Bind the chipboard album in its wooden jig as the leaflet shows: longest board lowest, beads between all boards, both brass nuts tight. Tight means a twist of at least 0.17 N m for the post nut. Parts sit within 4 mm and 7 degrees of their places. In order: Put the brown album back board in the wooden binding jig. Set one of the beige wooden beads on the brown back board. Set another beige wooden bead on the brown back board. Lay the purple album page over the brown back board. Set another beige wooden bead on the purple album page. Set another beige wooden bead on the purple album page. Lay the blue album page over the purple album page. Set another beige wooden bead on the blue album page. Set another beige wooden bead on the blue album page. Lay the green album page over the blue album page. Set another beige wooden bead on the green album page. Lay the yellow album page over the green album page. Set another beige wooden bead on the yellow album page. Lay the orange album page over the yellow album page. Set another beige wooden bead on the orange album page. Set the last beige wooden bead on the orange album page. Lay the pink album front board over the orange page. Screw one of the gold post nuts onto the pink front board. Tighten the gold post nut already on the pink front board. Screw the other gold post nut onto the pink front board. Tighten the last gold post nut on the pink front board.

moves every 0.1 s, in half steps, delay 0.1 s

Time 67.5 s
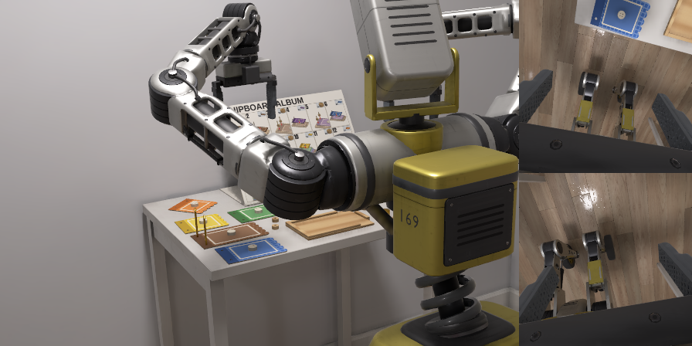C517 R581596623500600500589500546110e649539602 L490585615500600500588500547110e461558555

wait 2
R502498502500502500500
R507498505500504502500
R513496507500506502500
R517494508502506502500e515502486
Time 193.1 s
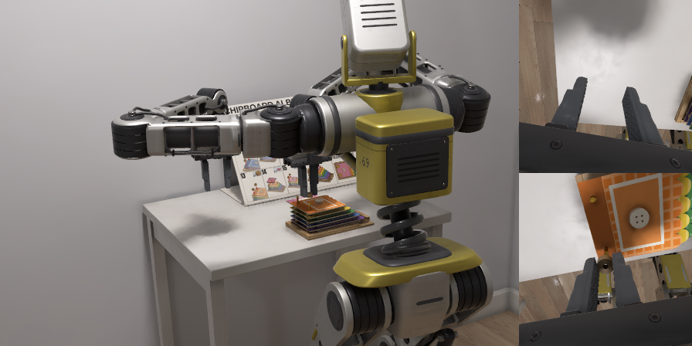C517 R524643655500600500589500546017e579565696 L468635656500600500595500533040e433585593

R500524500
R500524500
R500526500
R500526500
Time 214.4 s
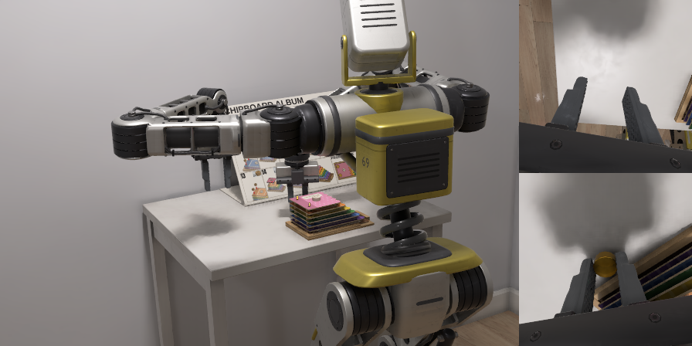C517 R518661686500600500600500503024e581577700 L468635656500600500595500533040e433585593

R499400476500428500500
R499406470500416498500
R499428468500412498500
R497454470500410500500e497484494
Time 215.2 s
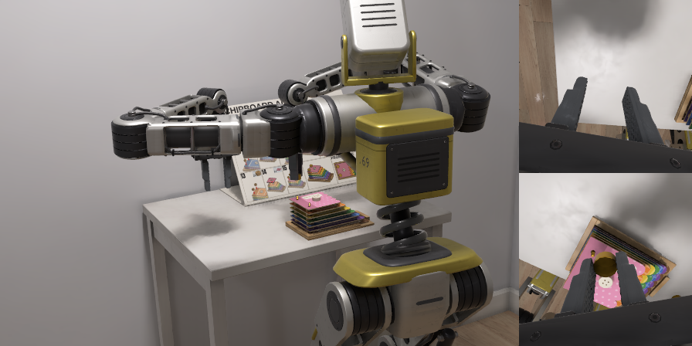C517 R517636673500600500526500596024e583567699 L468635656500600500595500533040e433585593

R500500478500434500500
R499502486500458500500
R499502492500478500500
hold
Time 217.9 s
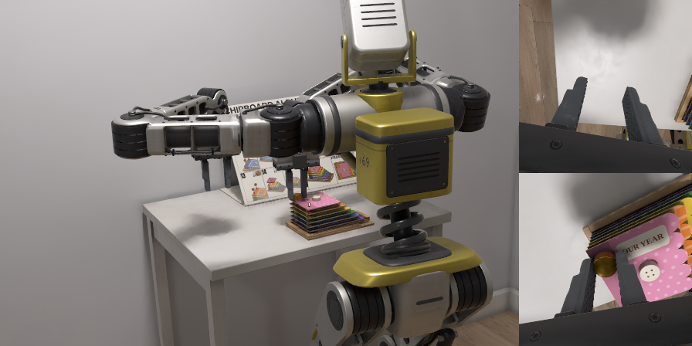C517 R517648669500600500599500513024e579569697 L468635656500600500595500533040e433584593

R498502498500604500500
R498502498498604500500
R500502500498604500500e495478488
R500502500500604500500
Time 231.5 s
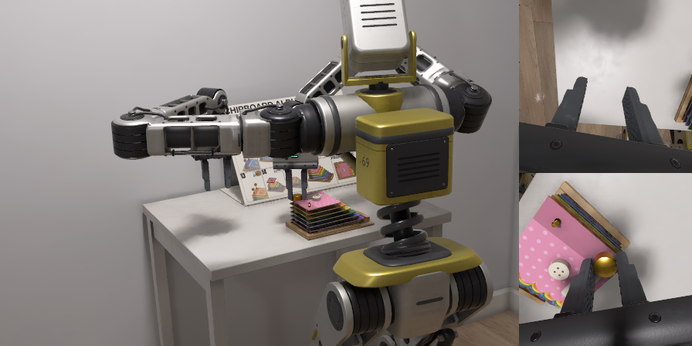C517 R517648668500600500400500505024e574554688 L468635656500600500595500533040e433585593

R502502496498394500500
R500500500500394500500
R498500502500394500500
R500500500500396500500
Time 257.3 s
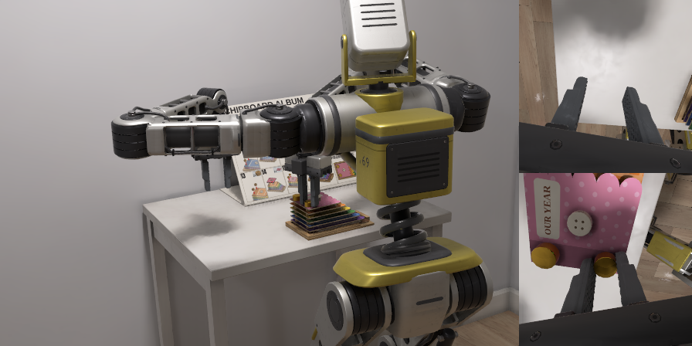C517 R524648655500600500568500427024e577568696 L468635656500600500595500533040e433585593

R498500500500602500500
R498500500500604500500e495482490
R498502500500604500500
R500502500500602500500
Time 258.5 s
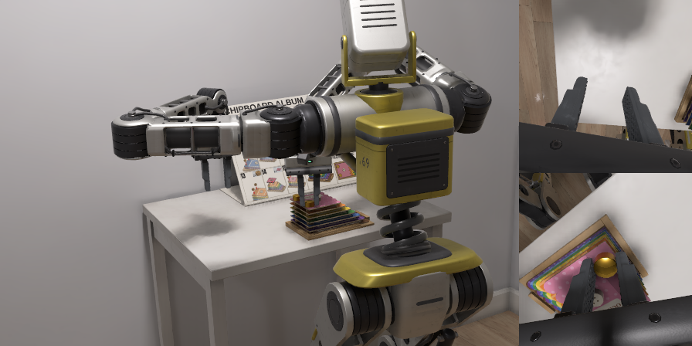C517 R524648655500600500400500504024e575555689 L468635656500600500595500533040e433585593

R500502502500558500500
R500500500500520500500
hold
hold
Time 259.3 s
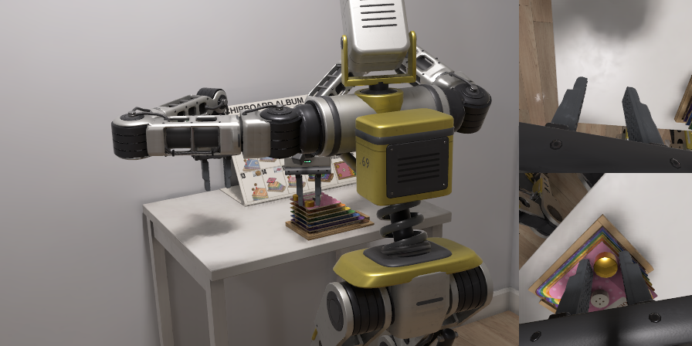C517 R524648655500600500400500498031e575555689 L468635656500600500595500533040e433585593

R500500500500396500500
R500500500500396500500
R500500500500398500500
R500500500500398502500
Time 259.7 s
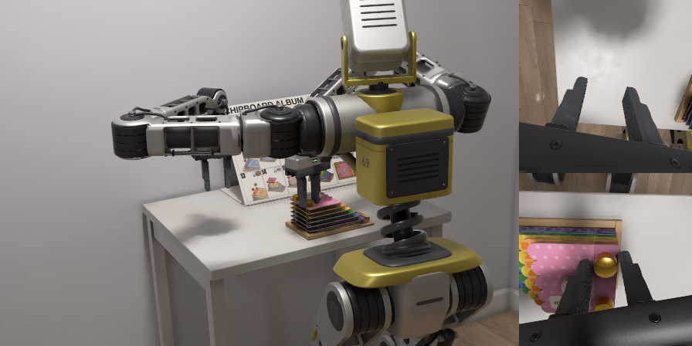C517 R524648655501600500431500428031e576560692 L468635656500600500595500533040e433585593

R500500500500398502500e503514508
R500500500500396500500
R498500500500396500500
R500502500500398500500
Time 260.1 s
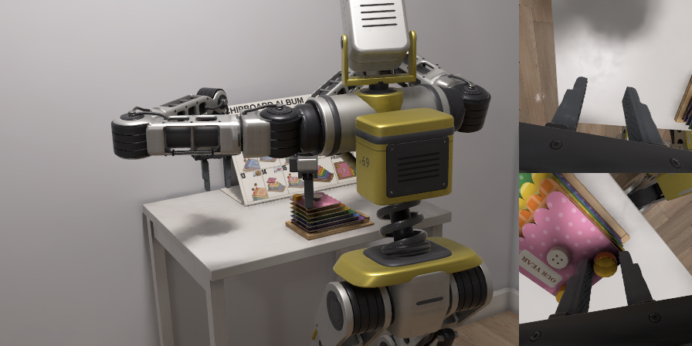C517 R524648655500600500503500400031e577564695 L468635656500600500595500533040e433585593

R500500500500398500500
R500500500500398500500
R500500500500398500500
R500500500500396500500
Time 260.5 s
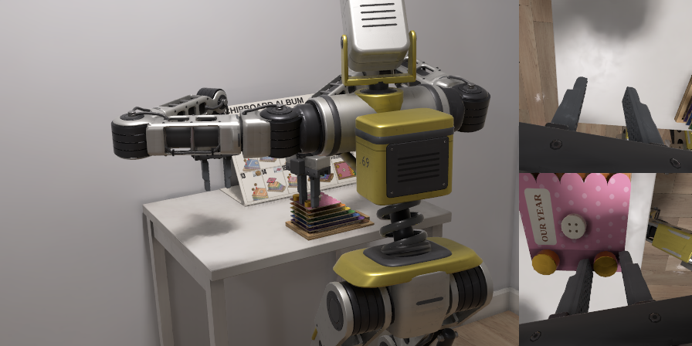C517 R524648655500600500573500431031e577568696 L468635656500600500595500533040e433585593

R500500500500396500500e502508504
R500500500500398500500
R500500500500398500500
R500500500500398500500
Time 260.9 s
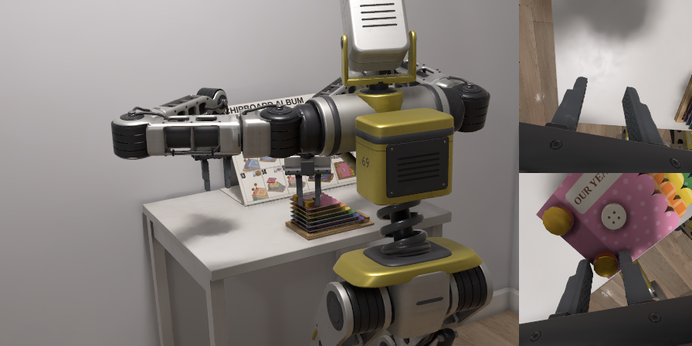C517 R524648655500600500600500503031e578571697 L468635656500600500595500533040e433585593

R500500500500396500500
R500500498500396500500
R500500500500398500500
R500500500500398500500
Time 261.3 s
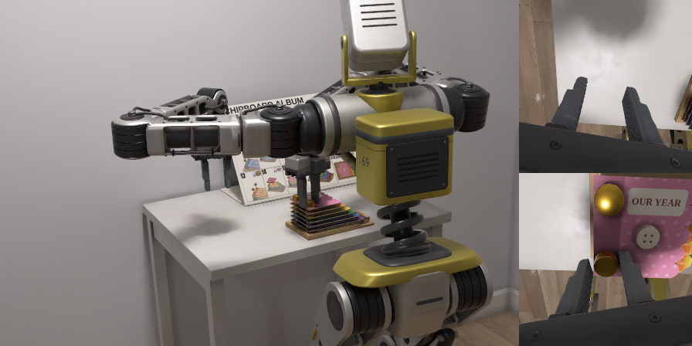C517 R524648655500600500568500573031e578574698 L468635656500600500595500533040e433585593

R500500500500398500500e500502500
R500500500500398500500
R500500500500396500500
R500500500500410500469
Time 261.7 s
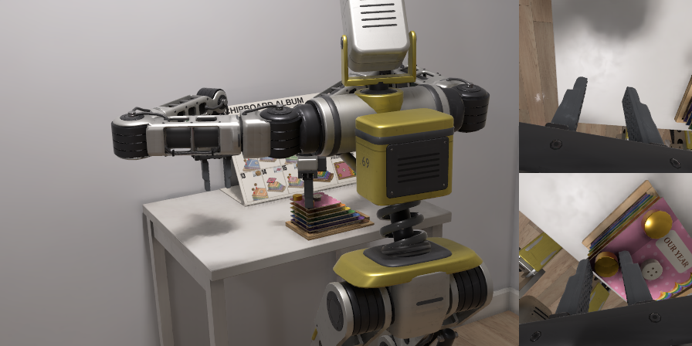C517 R524648655500600500497500600031e578575699 L468635656500600500595500533040e433585593

R500500500500484500500
R500500500500562500500
R500500500500598500500
R500500500500604500500
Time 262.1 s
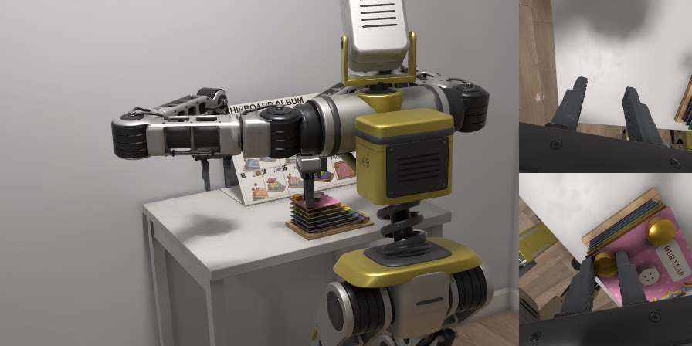C517 R524648655500600500502500600024e579576699 L468635656500600500595500533040e433585593

R500500500500604500500e498486496
R500500500500602500500
R500500500500602500500
R500500498500604498500
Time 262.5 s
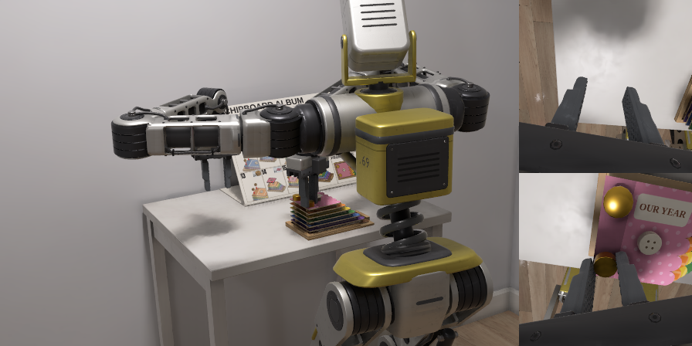C517 R524648655500600500572500569024e578574698 L468635656500600500595500533040e433585593

R500500498500604498500
R500500500500602500500e497484494
R500500500500602500500
R500500500500604500500
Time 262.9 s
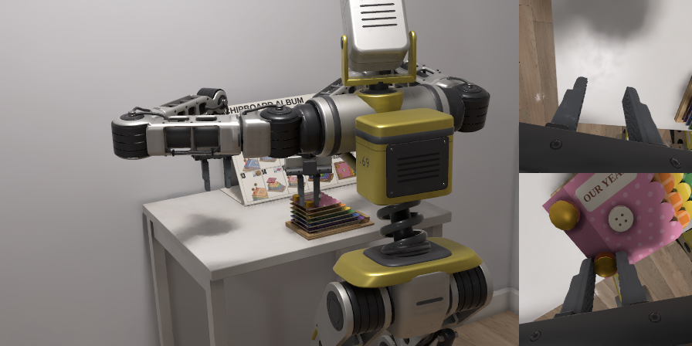C517 R524648655500600500600500497024e578572698 L468635656500600500595500533040e433585593

R500500498500604500500
R500500498500602500500
R500500500500602500500
R500500500498604500500e497482492
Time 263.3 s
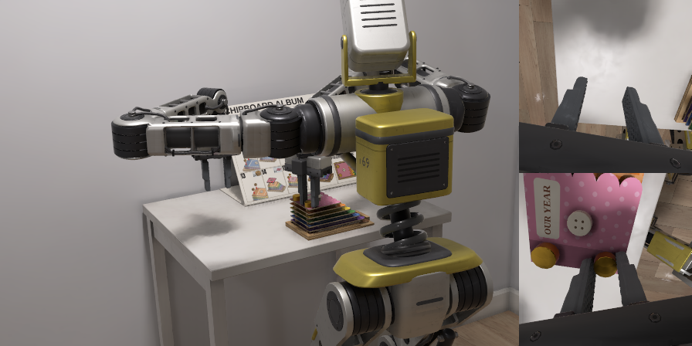C517 R524648655500600500569500427024e577569697 L468635656500600500595500533040e433585593

R500500500498604500500
R500500500500602498500
R500500500500602498500
R498500500500604500500
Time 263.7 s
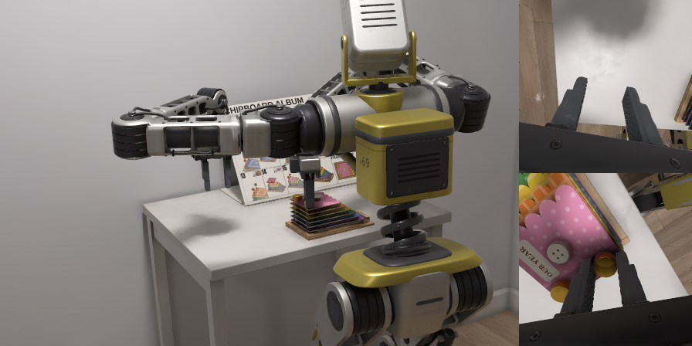C517 R524648655500600500497500400024e577565695 L468635656500600500595500533040e433585593

R498500500500604500500
R498500500500602500500
R500500500500602500500
R500500500500604500500e494474485
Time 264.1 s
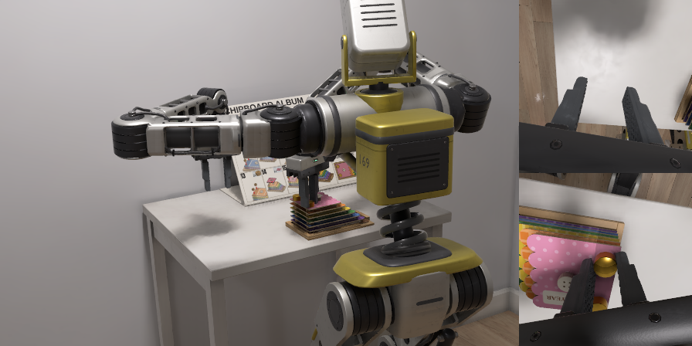C517 R524648655500600500427500432024e576562693 L468635656500600500595500533040e433585593

R500500500500604500500
R500500500500602500500
R500500500500602500500
R500500500500596500500
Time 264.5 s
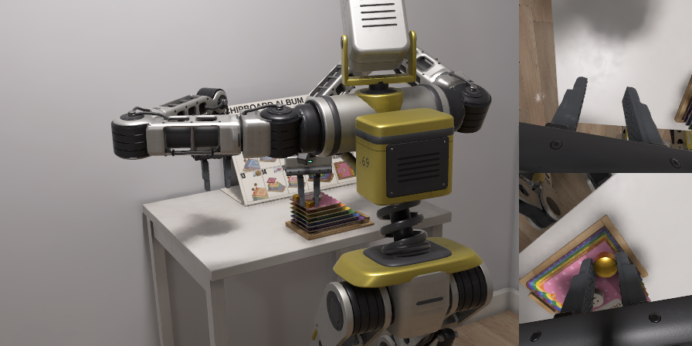C517 R524648655500600500400500504024e575556690 L468635656500600500595500533040e433585593

R500500500500560500500
hold
hold
hold
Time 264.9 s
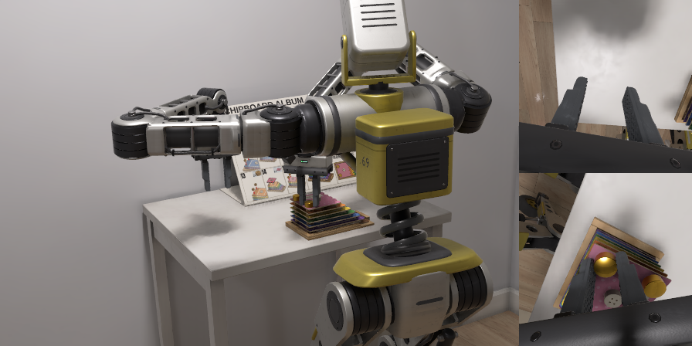C517 R524648655500600500408500539024e574553687 L468635656500600500595500533040e433585593

R500500500500454500515
R500500500500408500507
R500500500500392500500
R500500500500390500500
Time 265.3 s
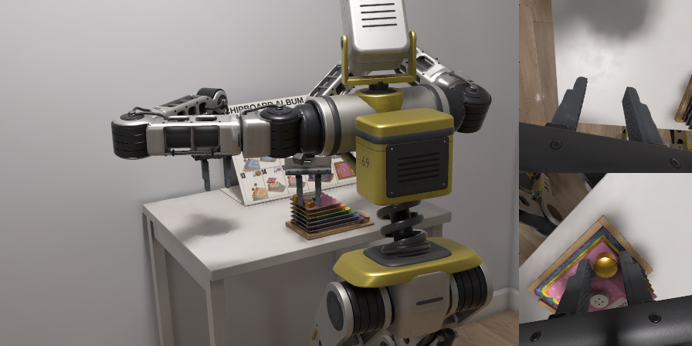C517 R524648655500600500400500496031e575556689 L468635656500600500595500533040e433585593

R500500500500390500500
R500500500500390502500
R500500500500390502500
R500500500500392500500
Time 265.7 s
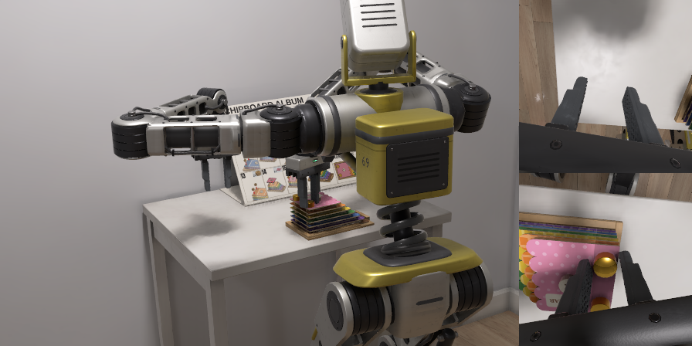C517 R524648655500600500437500422031e576561693 L468635656500600500595500533040e433585593

R500500500500392500500
R500500500500390500500e500512504
R500500500500390500500
R500500500500390500500
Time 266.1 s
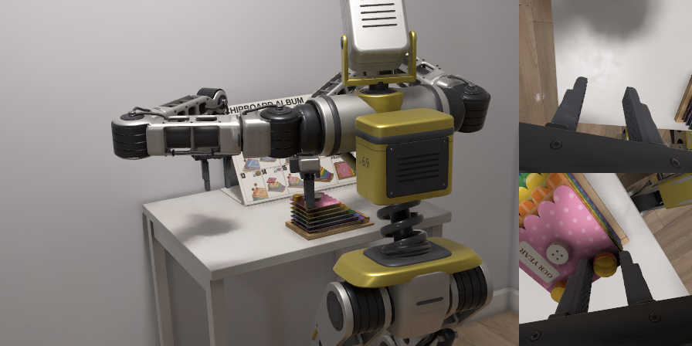C517 R524648655500600500515500401031e577566695 L468635656500600500595500533040e433585593

R500500500500390502500
R500500500500392502500
R500500500500392500500
R500500500500390500500
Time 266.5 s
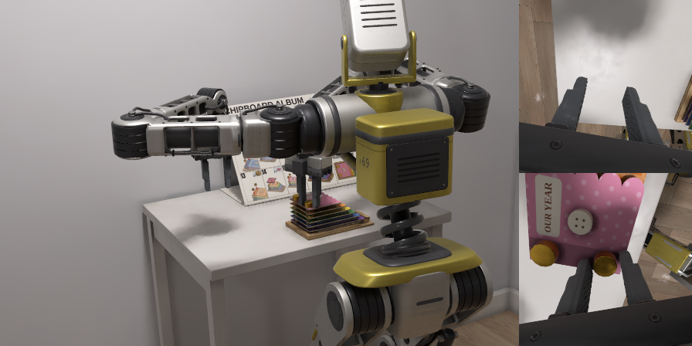C517 R524648655500600500583500445031e578569697 L468635656500600500595500533040e433585593

R500500498500390500500
R500500500500390500500
R500500500500390500500e500506502
R500500500500392500500
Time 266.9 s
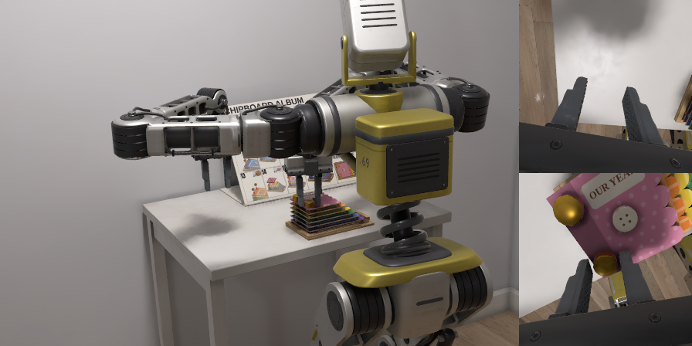C517 R524648655500600500597500526031e578573698 L468635656500600500595500533040e433585593

R500500500500392500500
R500500500500390500500
R500500500500390500500
R500500500500390500500
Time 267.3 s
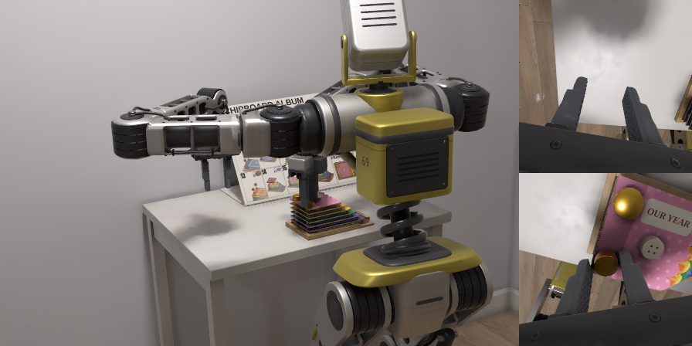C517 R524648655500600500546500589031e578575699 L468635656500600500595500533040e433584593

R500500500500390500500
R500500500500406500469
R500500500500482500500
R500500500500564500500e500490498
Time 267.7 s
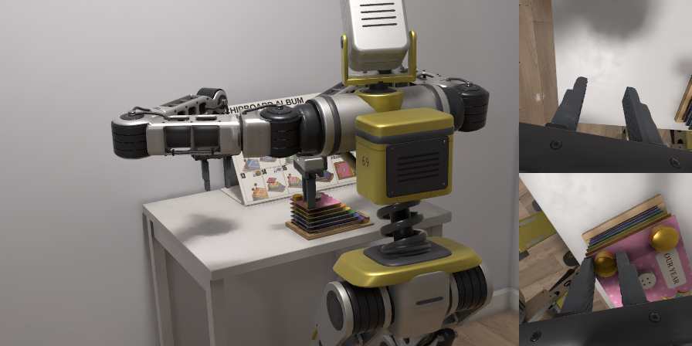C517 R524648655500600500478500598024e578577699 L468635656500600500595500533040e433584593

R500500500500600500500
R500500498500606500500
R500500500500606500500
R500500500500606500500
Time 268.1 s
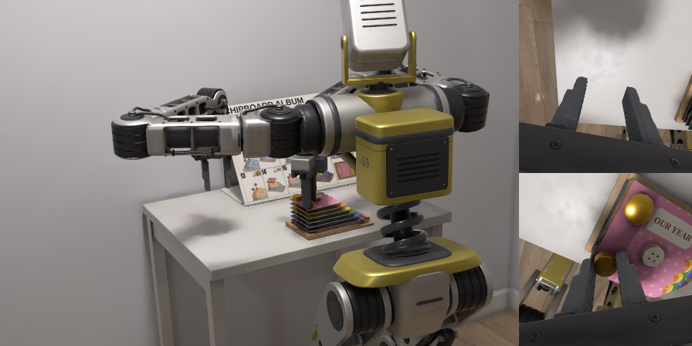C517 R524648655500600500549500587024e578575699 L468635656500600500595500533040e433585593

R500500500500606500500e495486494
R500500500500606498500
R500500498500606498500
R500500500502606500500
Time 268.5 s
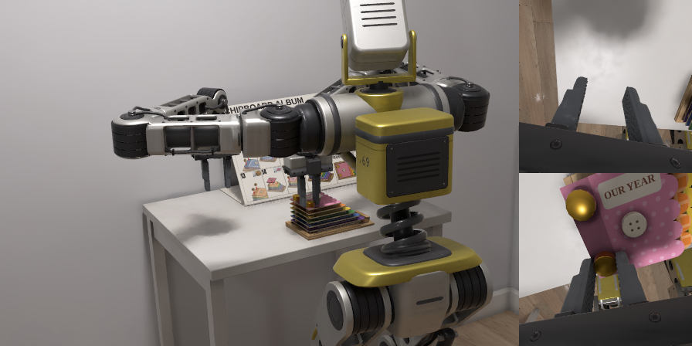C517 R524648655500600499597500525024e578573698 L468635656500600500595500533040e433584593

R500500500502606500500
R500500500500606500500e497484494
R500500500498606500500
R500500500500606500500
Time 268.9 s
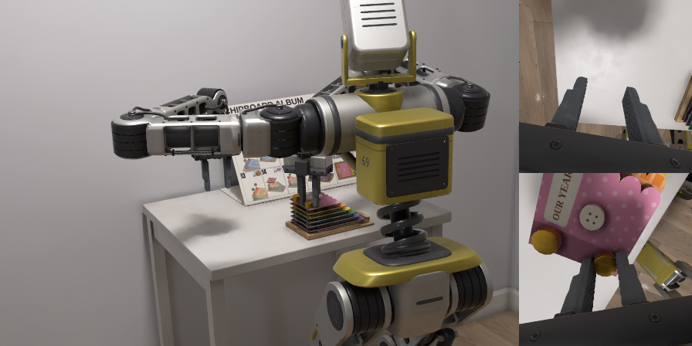C517 R524648655500600500585500447024e577570697 L468635656500600500595500533040e433584593

R500500500500608500500
R500500500500608500500e497480492
R502500500500608500500
R502500500500606498500
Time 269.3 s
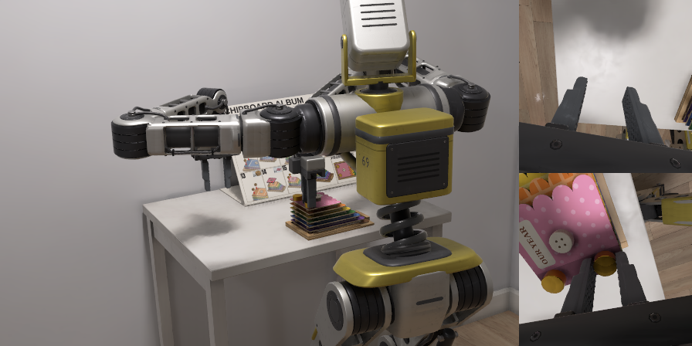C517 R524648655500600500520500402024e577567696 L468635656500600500595500533040e433585593

R502500498500606498500
R500500498500606500500
R500500498500592500500
R500500498500574500500
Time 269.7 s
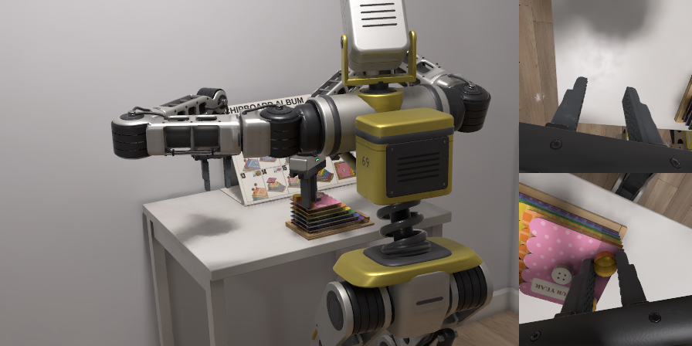C517 R524648655500600500445500416024e576563694 L468635656500600500595500533040e433585593

R500500500500552500500e497486492
R500500500498532500500
R500500500500516500500
R498500500
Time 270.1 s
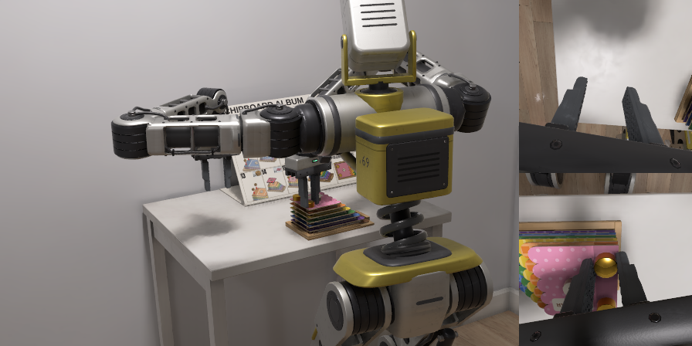C517 R524648655500600500421500439024e576561693 L468635656500600500595500533040e433585593

R498500500500502500500
hold
R498500500500508500500
R498500500500540500500
R500500500500574500500
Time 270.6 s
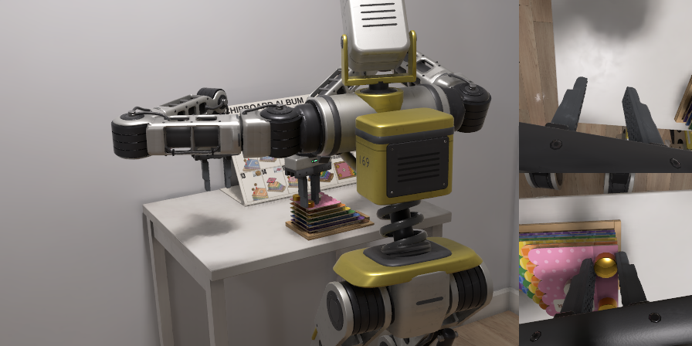C517 R524648655501600500419500441024e576561693 L468635656500600500595500533040e433585593

R500500498500590500500
R500500498500590500500
R500500500500582500500
R500500500500572500500
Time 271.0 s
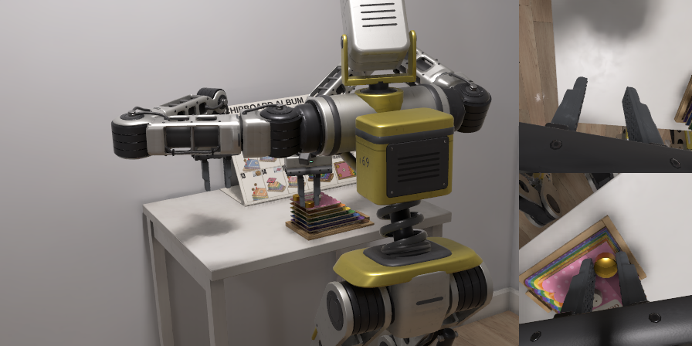C517 R524648655500600500400500498024e575557690 L468635656500600500595500533040e433585593

R502500500500552500500
R502500500500532500500
R502500502500516498500
R502500500
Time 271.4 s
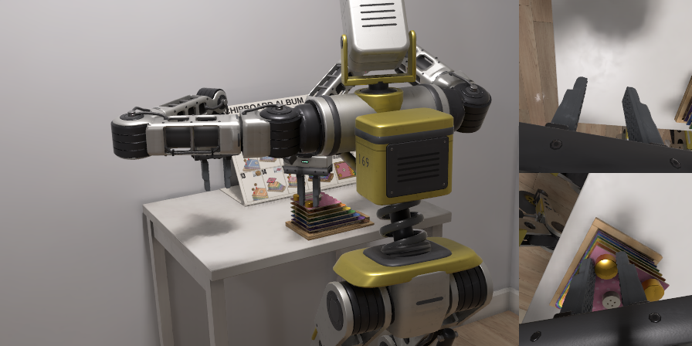C517 R524648655500600500407500537025e574554688 L468635656500600500595500533040e433585593

hold
hold
R502500500500502500516
hold
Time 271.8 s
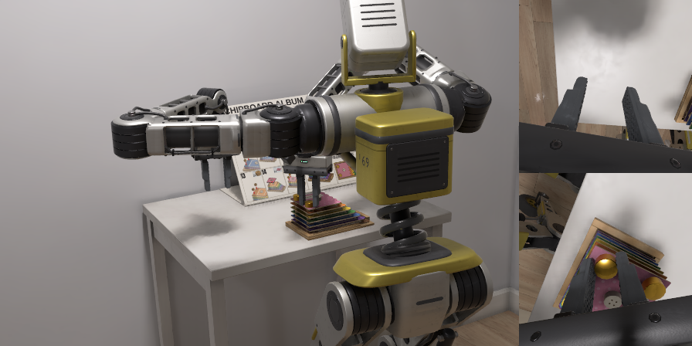C517 R524648655500600500408500539027e574554688 L468635656500600500595500533040e433585593

R500500500500500500500
hold
R500492500
R502476500500498500500
R514456501500488500500
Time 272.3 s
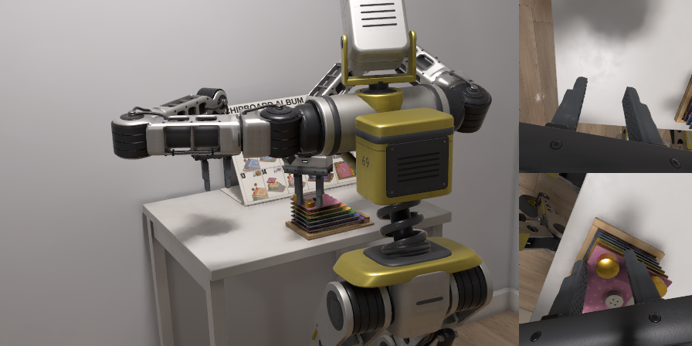C517 R524647655500600500408500539040e575554688 L468635656500600500595500533040e433585593

R534436500500474500500
R556432500500458500500
R576446500500444500500
R589468501500436500500
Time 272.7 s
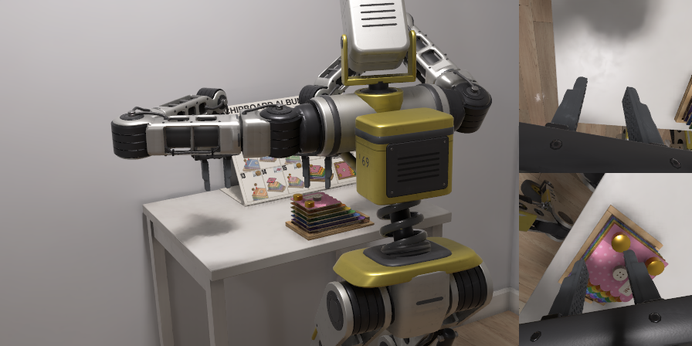C517 R531635655500600500402500521040e585548691 L468635656500600500595500533040e433585593

R593486500500432498500
R580496499500440498500
R558500498500458498500
R532502499500476500500
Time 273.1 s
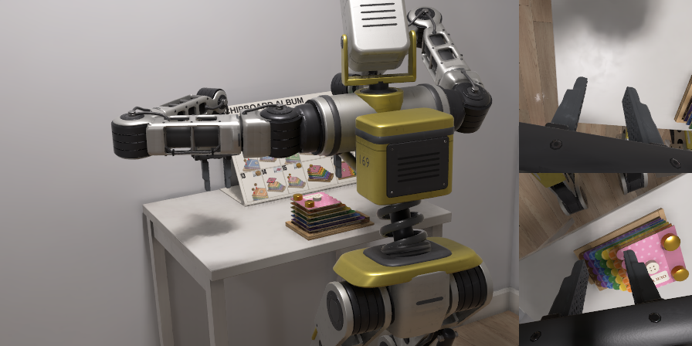C517 R550630655500600500404500473040e603548696 L468635656500600500595500533040e433585593

R512502501500490500500
hold
hold
hold
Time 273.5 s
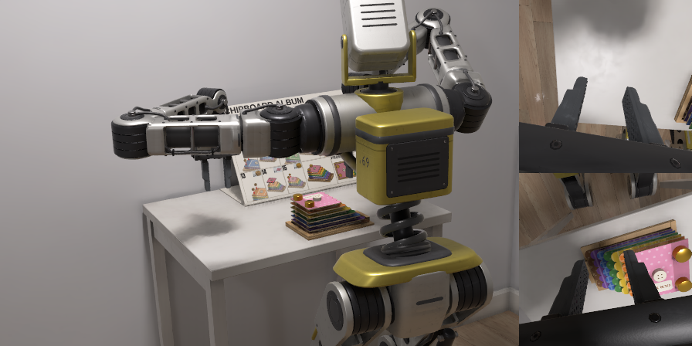C517 R554631655500600500407500463040e606549697 L468635656500600500595500533040e433585593

hold
hold
hold
hold
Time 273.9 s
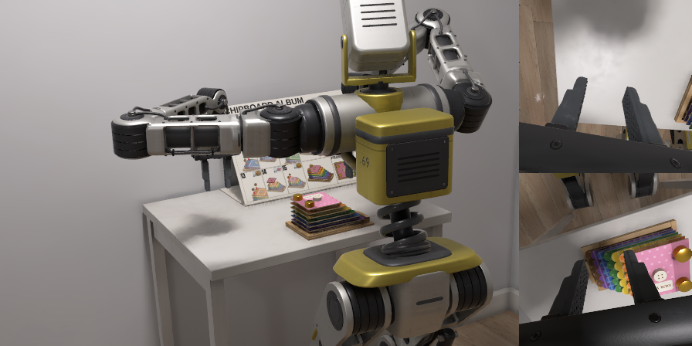C517 R554631655500600500407500463040e606549697 L468635656500600500595500533040e433585593

hold
hold
hold
hold
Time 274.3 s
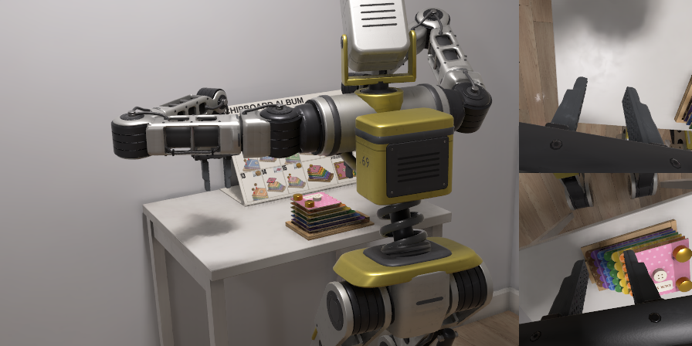C517 R554631655500600500407500463040e606549697 L468635656500600500595500533040e433585593

done
